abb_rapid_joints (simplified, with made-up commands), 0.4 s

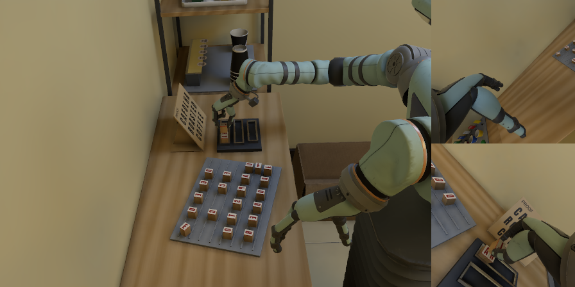R joints 27 59 -11 98 71 -81 48, 543 -391 87, 0 1 -100, 100 -3 0, 8, tips 13 24 104, 13 53 105, 5 38 52. L joints 14 111 29 122 130 -94 73, 391 324 392, 0 0 -100, -100 0 0, 81, tips 13 10 103, 18 -89 104, 3 -89 105. Torso joints 238. Base. Camera 491 738 903, 6 -78 -62, -100 -3 -6
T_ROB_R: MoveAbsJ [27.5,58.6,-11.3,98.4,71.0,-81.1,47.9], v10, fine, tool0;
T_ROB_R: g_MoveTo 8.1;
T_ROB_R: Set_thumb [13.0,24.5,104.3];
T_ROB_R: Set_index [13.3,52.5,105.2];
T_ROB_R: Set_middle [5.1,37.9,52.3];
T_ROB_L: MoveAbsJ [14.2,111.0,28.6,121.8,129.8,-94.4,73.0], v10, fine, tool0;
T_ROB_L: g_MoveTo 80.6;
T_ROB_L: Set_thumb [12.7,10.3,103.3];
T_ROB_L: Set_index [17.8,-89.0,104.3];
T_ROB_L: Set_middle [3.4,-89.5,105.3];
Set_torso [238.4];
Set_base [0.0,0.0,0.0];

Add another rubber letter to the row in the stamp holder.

T_ROB_R: MoveAbsJ [25.2,60.2,-9.1,93.9,73.5,-76.3,38.8], v100, fine, tool0;
T_ROB_R: g_MoveTo 0.0;
T_ROB_R: Set_thumb [16.6,52.6,92.2];
T_ROB_R: Set_index [17.9,25.3,91.4];
T_ROB_R: Set_middle [5.1,37.5,53.0];
T_ROB_L: MoveAbsJ [14.2,111.1,28.5,121.8,129.8,-94.3,72.9], v10, fine, tool0;
Set_base [0.0,0.1,0.0];
